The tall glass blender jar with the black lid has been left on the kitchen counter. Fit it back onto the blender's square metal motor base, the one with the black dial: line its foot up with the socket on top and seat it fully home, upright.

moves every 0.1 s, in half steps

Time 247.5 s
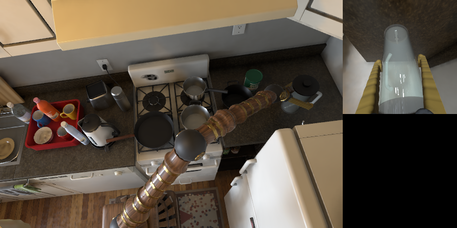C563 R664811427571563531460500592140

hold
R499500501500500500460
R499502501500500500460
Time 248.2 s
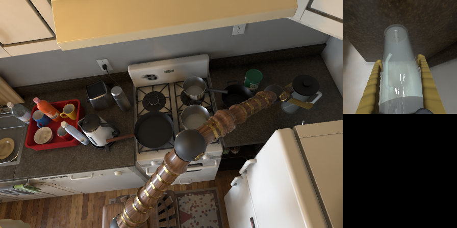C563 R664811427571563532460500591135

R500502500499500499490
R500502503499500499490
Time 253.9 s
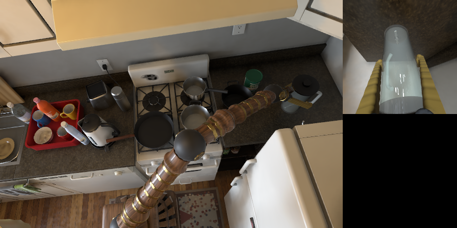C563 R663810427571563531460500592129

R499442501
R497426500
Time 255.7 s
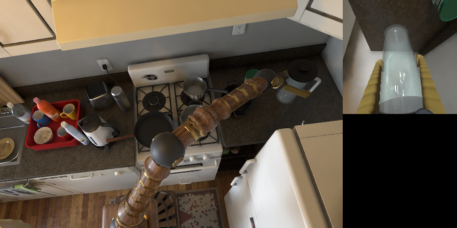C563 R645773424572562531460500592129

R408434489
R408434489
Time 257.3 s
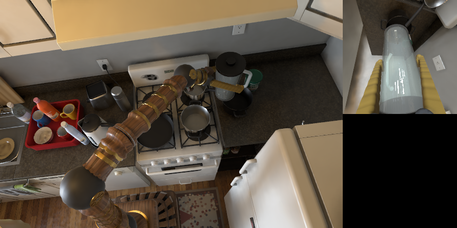C563 R551743418569562537453500588129

R388498502499492501500
R388498502499492501500
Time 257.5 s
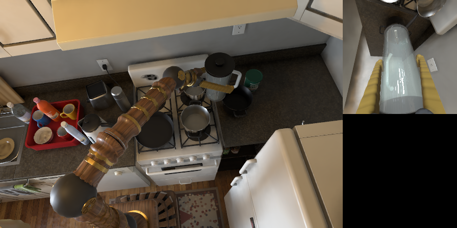C563 R539743418568562539451500587129

R388500505499490504500
R388498505499490504500
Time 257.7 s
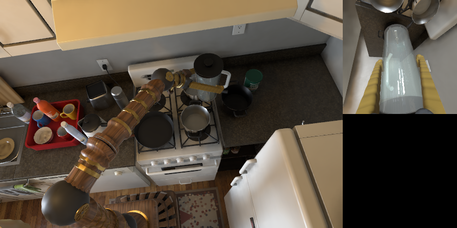C563 R530743418568562540449500586129

R390498507499490504500
R390500510499490504500
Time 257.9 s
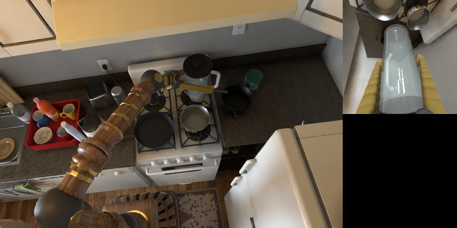C563 R514743419566562543445500584129

R388498511499488504500
R388500511497488503500
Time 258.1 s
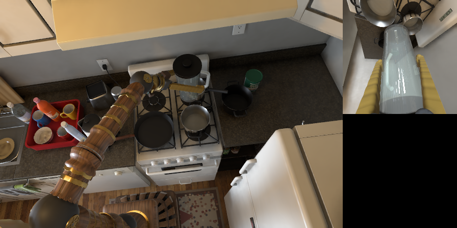C563 R502743420564562545442500582129

R388498514499488501500
R389500518499488504500
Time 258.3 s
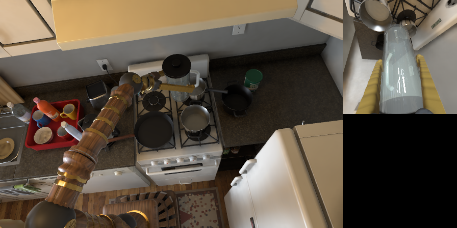C563 R490743421562562548439501579129

R389500518499486504500
R389498521499486504500
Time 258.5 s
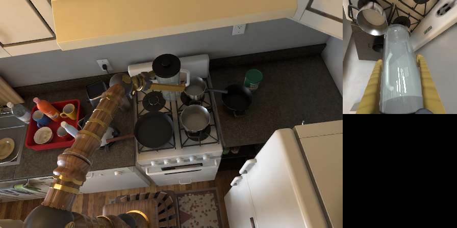C563 R478743423560562550436500577129

R389498521500486503500
R389500524499486501500
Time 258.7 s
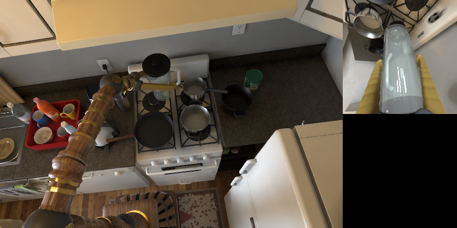C563 R469743425558562552433500574129

R389500527497484503500
R391500528499484504500
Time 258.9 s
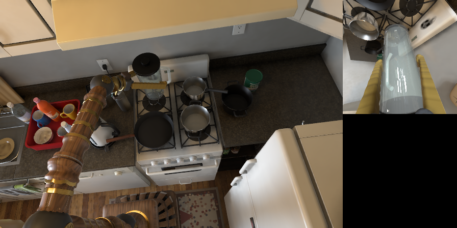C563 R454743428555562555429501570129

R391498528499486504500
R391498528499486501500
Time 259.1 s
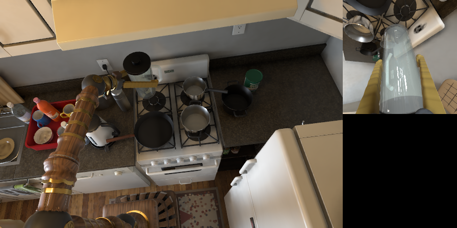C563 R442743430552563558426500567129

R392500532499484501500
R392500535500484503500
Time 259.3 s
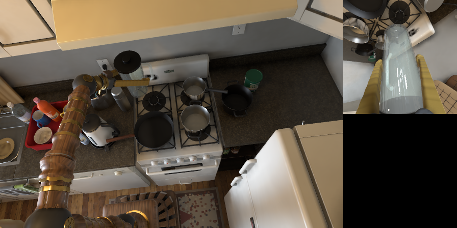C563 R430743433549562561422501563129

R391500534499486504500
R391498534497486503500
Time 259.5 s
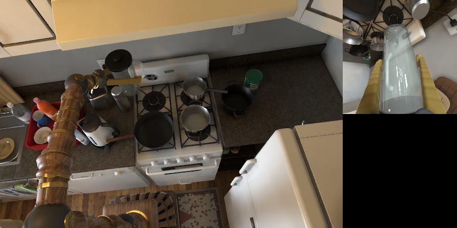C563 R418743437546563563419500559129

R392498535499486501500
R392500535499486501500
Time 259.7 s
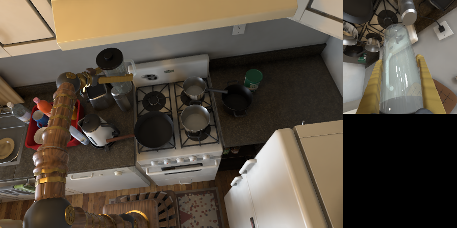C563 R406743440543563565417500556129

R392500535500486503500
R392500535500486503500
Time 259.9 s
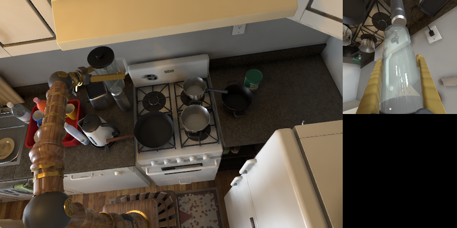C563 R397743443541563566415501553129

R392504535499488501500
R395508535499490501500
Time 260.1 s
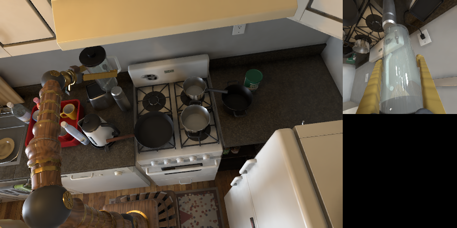C563 R382744448538563568412500548129

R402520534499490501500
R412530533499490501500
